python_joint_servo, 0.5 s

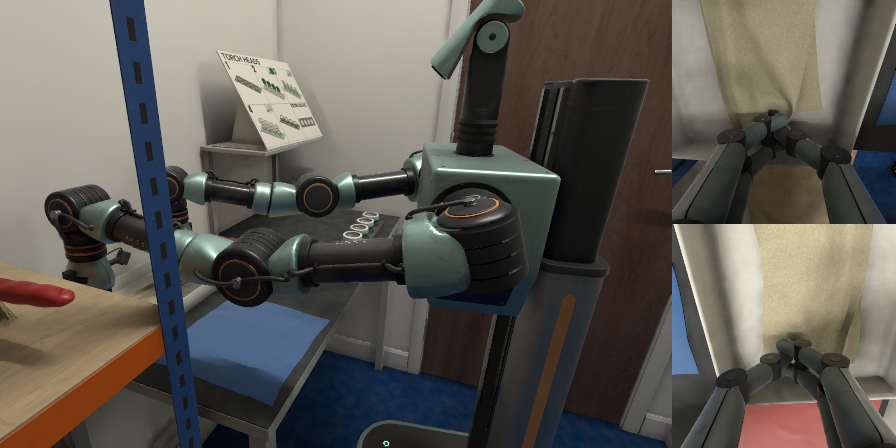R joints 75 -22 25 -6 -100 29, 669 -8 785, 2 1 -100, 99 -16 1, 0, tips 0 1 143, 12 0 145, -12 -2 144. L joints 71 -4 35 -4 -104 -6, 706 200 789, 4 3 -100, -99 17 -4, 0, tips 0 -1 143, 12 -4 147, -12 4 144. Torso joints 493. Base. Camera 181 681 1216, 16 -93 -34, -98 -18 3
right.servo_j([1.303, -0.378, 0.441, -0.101, -1.741, 0.503])
right.gripper.move(0.000)
right.move_thumb(0.000, 0.001, 0.143)
right.move_index(0.012, 0.000, 0.145)
right.move_middle(-0.012, -0.002, 0.144)
left.servo_j([1.238, -0.078, 0.619, -0.063, -1.812, -0.109])
left.gripper.move(0.000)
left.move_thumb(0.000, -0.001, 0.143)
left.move_index(0.012, -0.004, 0.147)
left.move_middle(-0.012, 0.004, 0.144)
torso.move(0.493)
base.move(0.000, 0.000, 0.000)

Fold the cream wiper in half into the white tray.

right.move_thumb(0.000, 0.009, 0.139)
right.move_index(0.012, -0.007, 0.142)
right.move_middle(-0.012, -0.007, 0.142)
left.servo_j([1.186, -0.090, 0.762, -0.096, -1.921, -0.117])
left.move_thumb(0.000, -0.024, 0.127)
left.move_index(0.012, 0.021, 0.132)
left.move_middle(-0.012, 0.022, 0.133)
